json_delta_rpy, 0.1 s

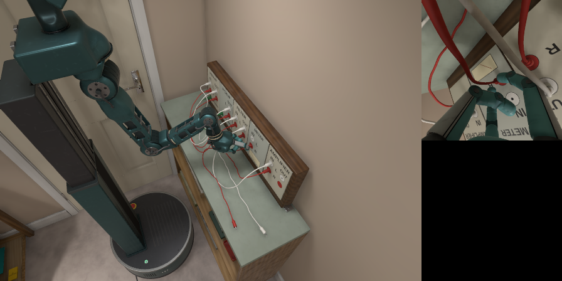R 533 -148 982, 77 -20 -60, 63 28 72, 30, tips 0 30 106, 18 10 150, -17 10 150. Base. Camera 151 -727 1864, 23 59 -77, 92 -39 -2

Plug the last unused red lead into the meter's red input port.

{"arm": {"index": {"index_x": -6.1, "index_y": -3.2, "index_z": -0.2}, "middle": {"middle_x": 1.2, "middle_y": -0.4, "middle_z": 0.0}}}
